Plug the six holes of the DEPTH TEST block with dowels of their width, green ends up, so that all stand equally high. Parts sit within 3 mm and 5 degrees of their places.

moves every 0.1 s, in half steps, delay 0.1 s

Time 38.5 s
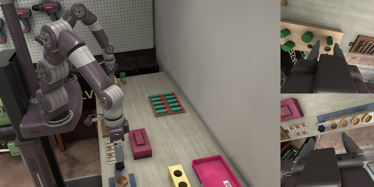C531 R470659411500600500517500401094e429556443 L448679590501600500514499401047e415562573

L518488570501534502500
L518496570500538500500
L518500570500538500500
L516500571502538499500
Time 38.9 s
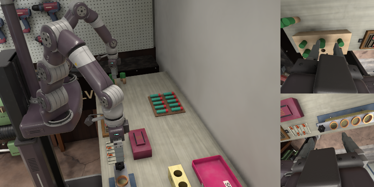C531 R471659411500600500517500401094e429556443 L452677604500600499488499401047e417564581

L515500569502538499500
L515498569502540499500
L517498569503540501500
L518498570503538501500
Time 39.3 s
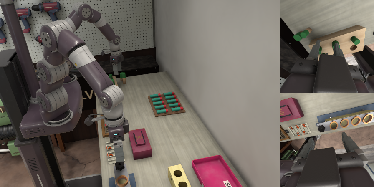C531 R471659411500600500517500401094e429556443 L456677618500600499460499408047e420568588

L515500569500538500500
L515504569500538500500
L515514565502538499500
L512522558502538499500
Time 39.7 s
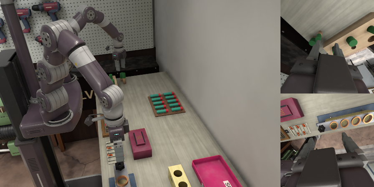C531 R471659411500600500517500401094e429556443 L460679632499600499437499422047e423574596

L509532537502532499500
L504532520502524499500
L500520506
L498506501
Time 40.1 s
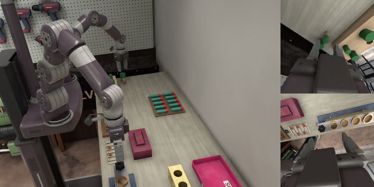C531 R471659411500600500517500401094e429556443 L461685638499600500424499435047e425580601

hold
hold
hold
L498500501
L500510504
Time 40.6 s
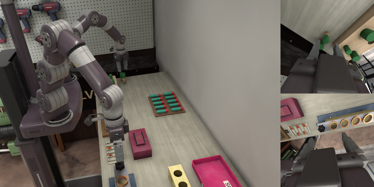C531 R471659411500600500517500401094e429556443 L461685638500600500424500435047e425580601

L500524506
L500540504
L499548503
L498544501
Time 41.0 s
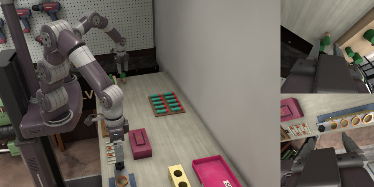C531 R471659411500600500517500401094e429556443 L461691639499600500424499435047e428585604

L500532500
L497516499
L497504499
hold
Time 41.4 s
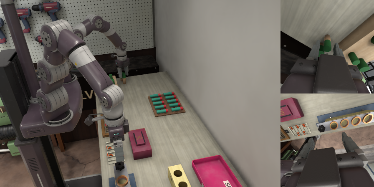C531 R471659411500600500517500401094e429556443 L461697639499600500424500435047e429588605

L500498500499502498460
L500498500500502500460
L498498501500500500468
hold
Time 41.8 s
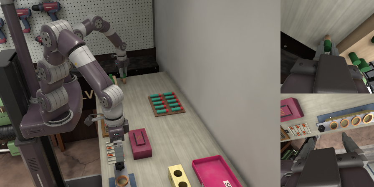C531 R471659411500600500517500401094e429556443 L462697639500600500424500435023e429588605

hold
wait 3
L499498496
hold
hold
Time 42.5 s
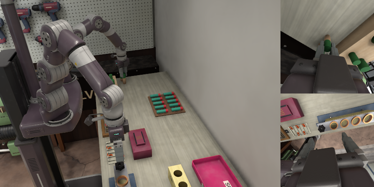C531 R471659411500600500517500401094e429556443 L461697639500600500424500435023e429587605

hold
L497480499
L497458499
L497424499
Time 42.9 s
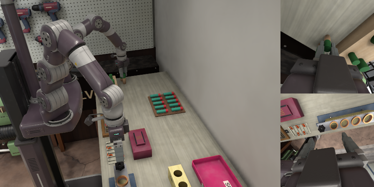C531 R471659411500600500517500401094e429556443 L461695639500600500424500435023e428585604

L494400496
L486388486
L474396472498498501500
L466416464498490501500
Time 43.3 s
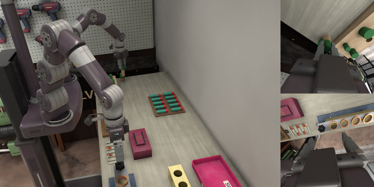C531 R471659411500600500517500401094e429556443 L460675637500600500424501435023e420572596

L462442459498480501500
L459464456498470501500
L457478453498462501500
L455488452498460501500
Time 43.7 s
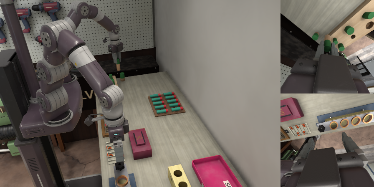C531 R471659411500600500517500401094e429556443 L452664629501600500436500423023e412563588

L454494450500460500500
L452498450500460500500
L452500450498460501500
L454504450498460501500
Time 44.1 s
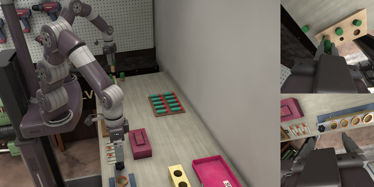C531 R471659411500600500517500401094e429556443 L443663618501600501460501408023e405558580

L455510452498460501500
L455518453498460501500
L459524456498462501500
L465536462500462500500
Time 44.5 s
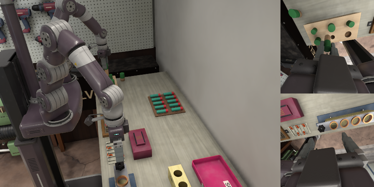C531 R470659411500600500517500401094e429556443 L434666608500600500488500401023e400556575

L474546472500462500500
L482548483500466500500
L491540493500474500500
L497522497500486500500
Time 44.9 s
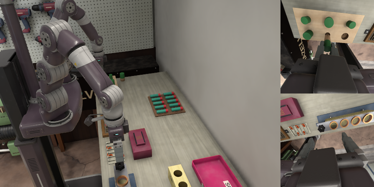C531 R470659411500600500517500401094e429556443 L429675603500600500514500401023e403559577

L497506499
hold
hold
L498506501
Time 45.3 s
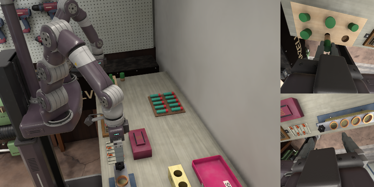C531 R470659411500600500517500401094e429556443 L429677603500600500518500402023e403559577

L496512501
L496518501
L498524501
L499534503
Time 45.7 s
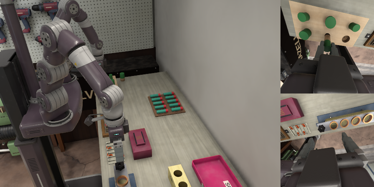C531 R470659411500600500517500401094e429556443 L428680603500600500518500402023e405561580

L498542501
L498546501
L498546501
L498534501
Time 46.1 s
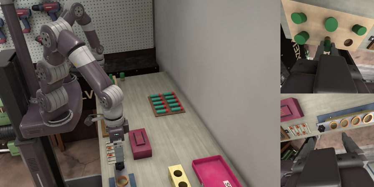C531 R471659411500600500517500401094e429556443 L428689603500600500518500402023e411567586

L497518499
L497506499
hold
hold
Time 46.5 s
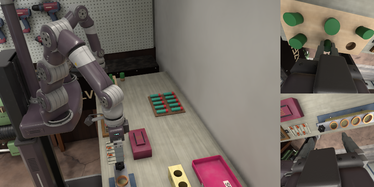C531 R470659411500600500517500401094e429556443 L428693603500600500518500402023e412569587

hold
L498500501
hold
hold
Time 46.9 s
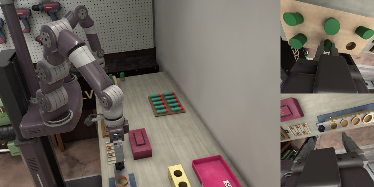C531 R470659411500600500517500401094e429556443 L428693603500600500518500402023e412569587

hold
hold
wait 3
L498500501500500500523
hold
